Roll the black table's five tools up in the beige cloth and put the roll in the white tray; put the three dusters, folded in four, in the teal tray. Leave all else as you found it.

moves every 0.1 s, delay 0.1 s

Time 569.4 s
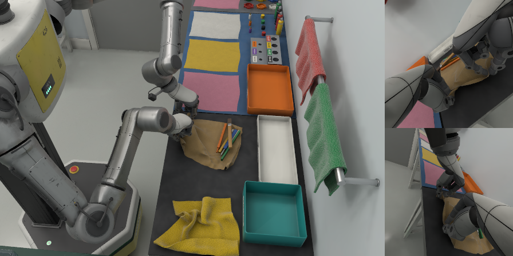C550 R491753445501600502570498571000t517542633i518557634m507549568r489546560e434726351 L499756472502600499402502518000t518456633i518441634m507451568r489454560e478661551

Rt501516494 Lt501489496
Rt501516494 Lt501489496
Rt501516494 Lt500488495i502513495
R499499499500501500500t501516494 Lt501486495i503514495
R498499499t501516494 L498499499t501486494
R497499498500503499500t501516494 L497498499t501486494i503515494
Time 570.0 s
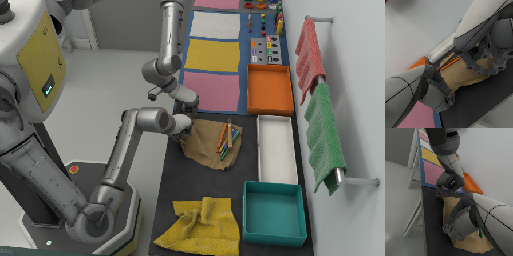C550 R491753445501600501571498570000t517542633i518557634m507549568r489546560e433727351 L499756472502600499402502518000t518456633i519441634m507451568r489454560e478661551

R495498496500504499500t501516494 L496497499t501485494
R494498495500505500500t501516494 L495496499t501485494
R494497494500506500500t501516494 L494496499t501485494
R494498494500506500500t501516494 L494496499t501485494
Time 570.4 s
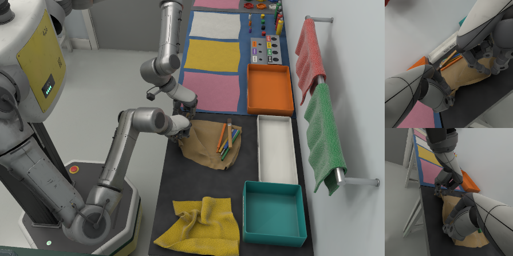C550 R490752443502600502576498565000t517542633i518557634m507549568r489546560e430728351 L497755471502600499402502518000t518456633i520441634m507451568r489454560e478661551

R493499494500506500500t501516494 L494497499t501485494
R493500495499506500500t501516494 L494498498t501485494
R494502496499505500500t501516494 L494500498t501485494
R495505496500505500500t501516494 L494502498t501485494
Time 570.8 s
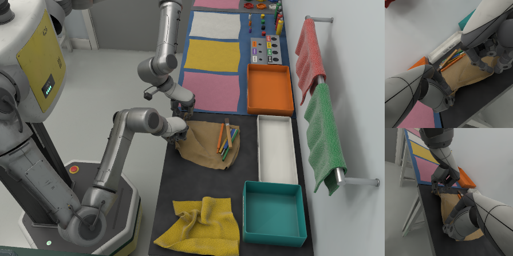C550 R487753441502600501581498558000t517542633i518557634m507549568r489546560e427731351 L495755471502600499402502518000t518456633i520441634m507451568r489454560e478661551

R495506495500505500500t501516494 L493503499t501485494
R495506495500504500500t501516494 L493503499t501485494
R495505496500504500500t501516494 L494503499t501485494
R496504497t501516494 L495502499t501485494
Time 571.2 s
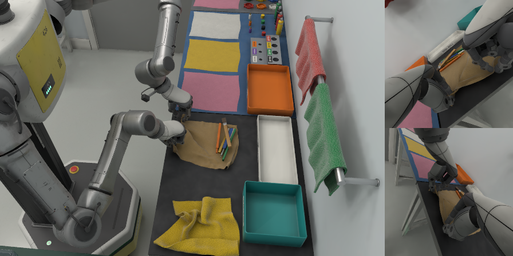C550 R485755439501600501585498553000t517542633i518557634m507549568r489546560e423733351 L493756470502600499402502518000t518456633i520441634m507451568r489454560e478663550

R498502498499502500500t501515494 Lt501485494
Rt501515494 L498500500t501485494
Rt501516494 Lt501485494
Rt501516494 Lt501485494
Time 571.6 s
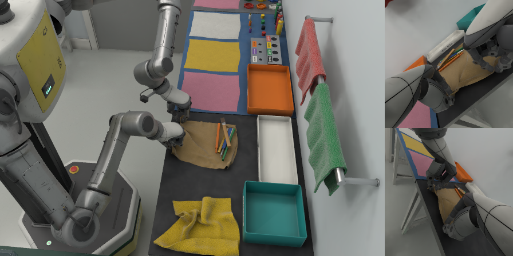C550 R485756438501600501586499551000t517542633i518557634m507549568r489546560e422733352 L492757470502600499402502518000t518456633i520441634m507451568r489454560e478663550

Rt501516494 Lt501485494
Rt501515494 Lt501485494
Rt501512495i502489495m500499502r500500502 Lt500488496i500512495m500501502r500500502
R499499500t500504498i501498499m500498504r500499506 Lt500498499i499503498m500501506r500501506
Rt499495501i499506502m500497508r500498508 Lt499507501i498495501m500502509r500503508
Rt499493501i499509502m499499506r500499507 Lt498509501i498492501r500501506
Rt498492502i498509502m499500505r500499505 Lt498510502i498491502m500500503r500501506
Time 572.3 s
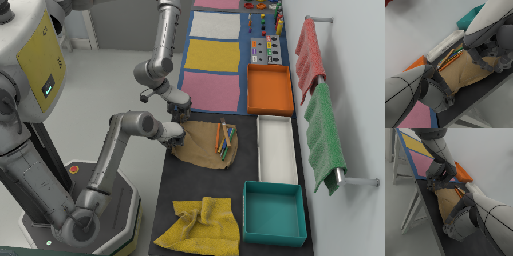C550 R485756438501600500586499551000t517541633i518560635m507546573r489545567e422733352 L492757470502600499402502518000t517459633i518439634m507453575r489456567e478663550

Rt499496501i499504501r500499504 Lt499505501i499496501m500500502
Rm500500502 Lm500500502r500501503
Rm500500502 Lt500499500
R499498500m500500502 L499498500m500500502
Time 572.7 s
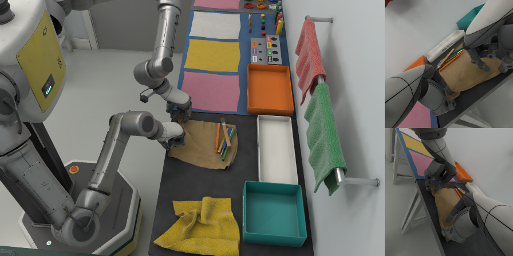C550 R485756438501600500586499551005t516535635i517566636m507547577r489544571e422733352 L492757470502600499402502518007t516466634i517433636m507453578r489456571e478663550

Rt500501500i500499500m500500503 Lm500500502
R499497500t500497500i500502500 L499496500t500503500i500497500
R499496499t499494499i499506499 L500495500t499507500i500493500
R500494499 L500493500
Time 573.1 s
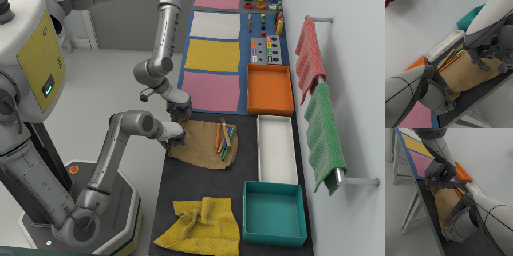C550 R485755438501600501586499551008t516533634i517568636m507547580r489544571e423733352 L492756470502600499402502518010t515468634i517431636m507453580r489457571e478662550

R501492499500502500500t500501500i500500499 L500491501t500499500i500501500
R503489498500505500500t500500501i500501500 L502489501t500501500i499500500
R506487496500508499500t499497500i500504500 L504486502t500503500i500497500
R508485495500510499500t499494500i500506501 L505484502
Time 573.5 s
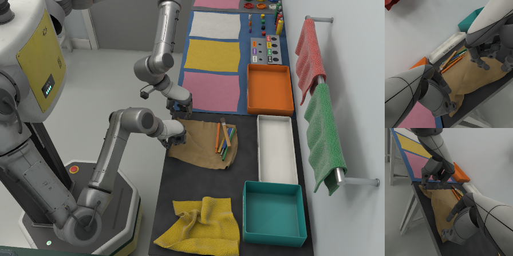C550 R487751437502600501589498545011t515531635i517571635m507547580r489544571e424733353 L493751471502600499402502518014t515471634i516428636m507453580r489457571e478659551

R509483495500512500500i500505500e511499509 L506483502
R511483495500512500500 L508483502
R514485494500512500500 L510484502
R518486493500511500500 L516486503500501500500
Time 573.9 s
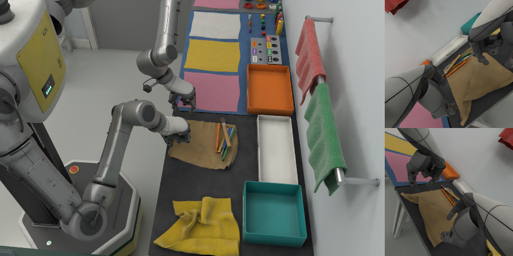C550 R492745435502600501596498529018t515526634i517575635m507547580r489544571e428733357 L497745472502600499402502518019t515474634i517425636m507453580r489457571e478653553

R523488491499511500500 L522488503500502500500
R527490490499510500500 L526490502500503500500
R529492489500510499500 L529491502500503500500
R530492488500510499500 L530492503500503500500
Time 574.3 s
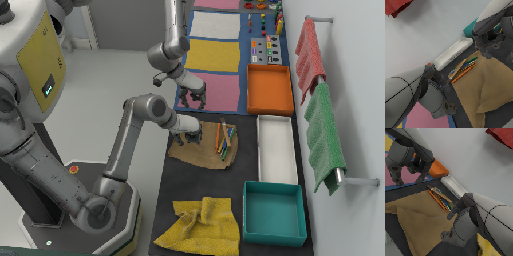C550 R503741431501600501599499514019t515526634i517576635m507547580r489544571e434730361 L508741473501600500402501521019t515474634i517425636m507453580r489457571e477647555

R530491488500509499500 L530491502500503499500
R528492490500508500500 L528492502e501489498
R526493491500508500500 L525492502499502500500
R519494493500506499500 L519494501499502500500
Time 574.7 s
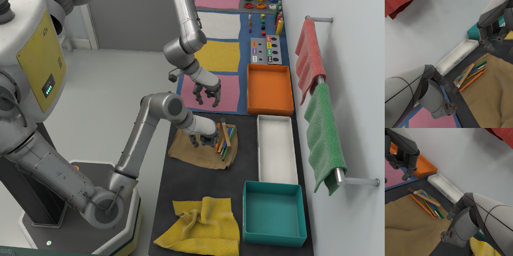C550 R516738427501600501600499502019t515526634i517576635m507547580r489544571e440727364 L520737474501600499403502525019t515474634i517425636m507453580r489457571e477643554

R510496495499504499500 L511497501
R504497497 L504497500500501499500
L500498499
hold
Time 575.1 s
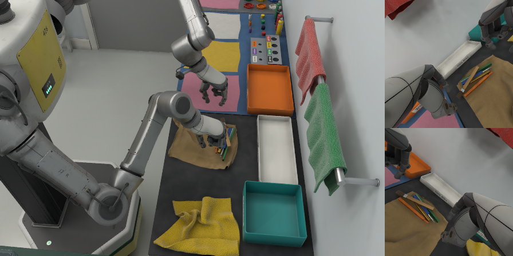C550 R519737425501600500600499498019t515526634i517576635m507547580r489544571e442725365 L523737474502600499404502527019t515474634i517425636m507453580r489457571e477642554

hold
R500500501t500502500 L499499500
R502501503500499499500t500503500i499497500 L498499501
R506503508500498499500t500506499i500497500m500500499r500500499e506497502 L498500503
R509504512500497500500t500501500i499500500m500501500r500499500 L498500505
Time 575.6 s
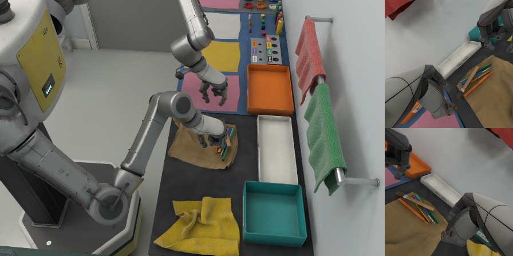C550 R521738427502600500600498500015t515529634i516574635m507547580r489544571e443725365 L523737475502600499404502526019t515474634i517425636m507453580r489457571e476643555

R512505514501496500500i500500501r500499500 L499501507
R513506516501495499500t500506499i501494499m500500499r500500499 L499501507
R513507517500495499500t500499500i500499500m500500501r500501500 L498501507
R514506516500495499500i500499500m500500501 L497500507
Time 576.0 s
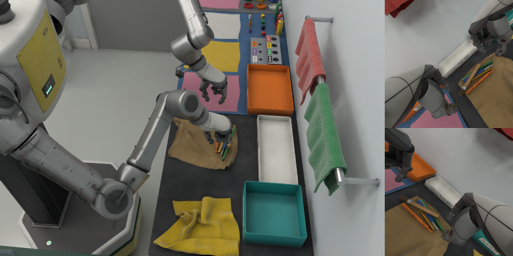C550 R526741434502600500600498506010t516532634i517571635m507547579r489543571e447723369 L523738478502600499404502526019t515474634i517425636m507453580r489457571e475643557

R513506515501496499500m500500501r500500501 L498500507
R511507514501496499500 L499500506
R509508511 L499501506
R507508508 L499501506
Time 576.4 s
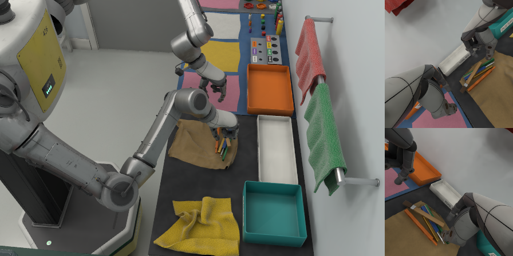C550 R532744440502600500599498511015t515528634i517573636m507547580r489543572e449722373 L523738481502600499404502526019t515474634i517425636m507453580r489457571e474643559

R505509507500499500500 L499501505
R504509506 L499501504
R504508504 L499501504
R503507503 L499500504
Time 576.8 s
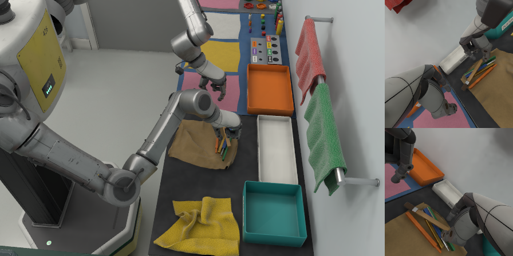C550 R534748443502600500599498512015t515528634i517573636m507547580r489543572e450721376 L523739483502600499404502526019t515474634i517425636m507453580r489457571e473643561

R502505502 L499500503
R501502502
L499499500
hold
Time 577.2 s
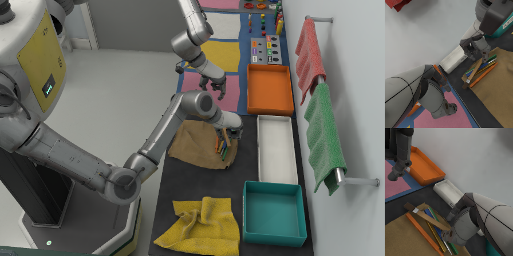C550 R535750444502600500599498512015t515528634i517573636m507547580r489543572e450722377 L523739484502600499404502526019t515474634i517425636m507453580r489457571e472643561

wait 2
R499500499t500502500i500497499
R499501499t500507499i500493498m500500498r500500498
R498503499t500502500i500498500m499500500r500500499
R498504499t500504499i500496499m500500499
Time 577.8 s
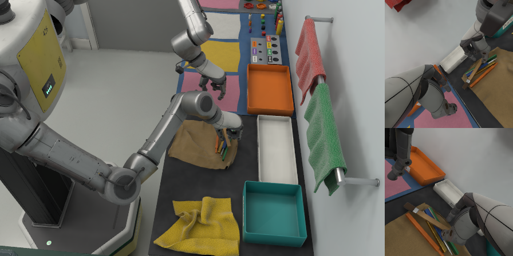C550 R535751444502600500599498512008t516533634i517568635m507547579r489543570e450722377 L523739484502600499404502526019t515474634i517425636m507453580r489457571e472643561

R499506499t500498501i500502501m500500501r500500501
R499506499
R499506500
R499505500t500499500
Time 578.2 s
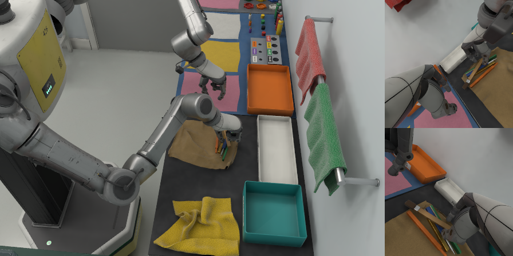C550 R535753443502600500599498512011t515531635i517570635m507547580r489543571e449723377 L523739484502600499404502526019t515474634i517425636m507453580r489457571e472643561

R499503499
hold
hold
R499499499
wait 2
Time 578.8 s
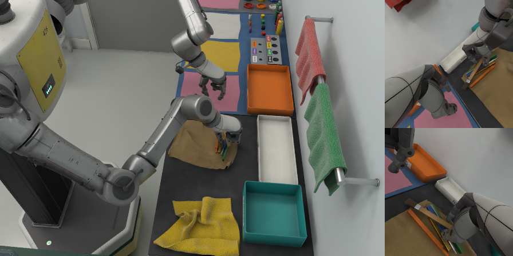C550 R535755443502600500599498512012t515530634i517570636m507547580r489543571e449723377 L523739484502600499404502526019t515474634i517425636m507453580r489457571e472643561

Rt501504500i500496500
Rt501506500i500495500
Ri500495500
Rt501505500i500494500
Rt501504500i501495500
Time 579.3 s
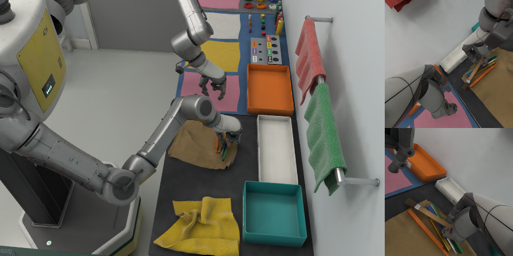C550 R535755443502600500599498512004t516536634i517565636m507547580r489543571e449723377 L523739484502600499404502526019t515474634i517425636m507453580r489457571e472643561

Rt501504500i501494500
Rt500507497i501492497m500500499r500500499
Rt501515495i502485494m500500497r500500497
Rt502521491i504479490m500500496
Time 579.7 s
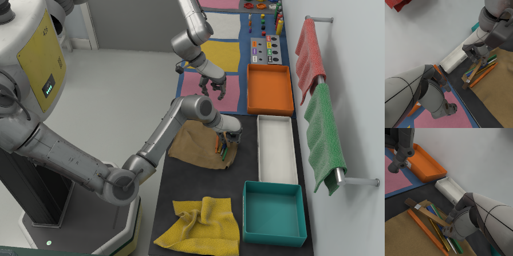C550 R535755443502600500599498512001t516538634i517562636m507547579r489544570e449723377 L523739484502600499404502526019t515474634i517425636m507453580r489457571e472643561

Rt502521492r500500497
Rt502521492i503480492m500500497r500500497
Rt502520493i501479491m500500497r500500497
Rt502520493m500500497r500500497
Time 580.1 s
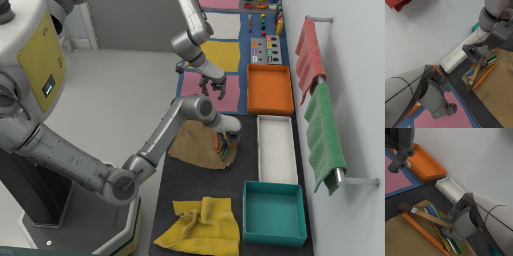C550 R535755443502600500599498512000t517539634i519562636m507547575r489544567e449723377 L523739484502600499404502526019t515474634i517425636m507453580r489457571e472643561

Rt502520493m500500497r500501497
Rt502520493m500500497r500501497
Rt502520493m500500497r500501497
Rt502520493m500500497
